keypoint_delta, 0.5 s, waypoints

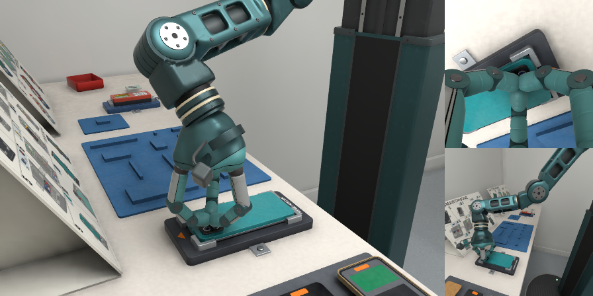R -18 330 495, -1 100 -1, -83 -1 56, 0, tips 0 -8 138, 7 4 138, -8 4 138. Base. Camera 369, 0 40 92, 100 0 0

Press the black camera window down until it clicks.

R501512501501500501501500501t500504497i494497496m504498497 B500500500
